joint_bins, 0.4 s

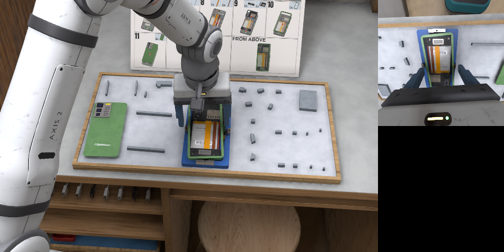R joints 23 33 110 0 32 -34, 540 -205 65, 8 -3 -100, -18 98 -4, 86. Torso joints 535. Base. Camera -281 -346 912, 68 14 -72, 19 -98 -1

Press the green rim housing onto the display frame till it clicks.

129 130 127 128 127 127 200 128 128 128 128
